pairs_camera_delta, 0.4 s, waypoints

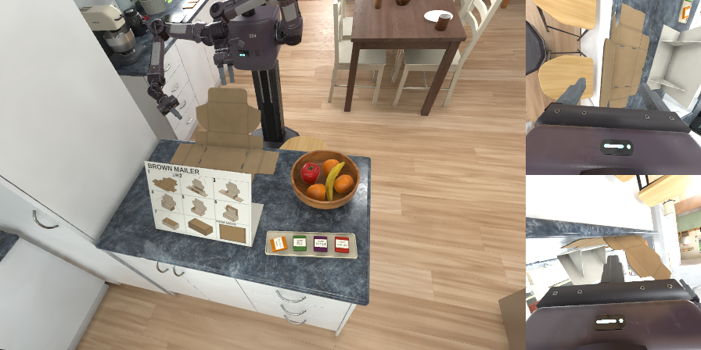R -447 -313 1474, 70 69 -20, 72 -66 21, 0. L -159 -430 1258, 14 91 38, -23 41 -88, 100. Base. Camera 1885, -13 -61 -79

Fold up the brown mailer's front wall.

R: position x=+1 y=-1 z=+0 rotation rx=+0.0 ry=+0.0 rz=+0.0 | L: position x=-23 y=+40 z=+26 rotation rx=-2.1 ry=+2.8 rz=-1.5 grip=-55
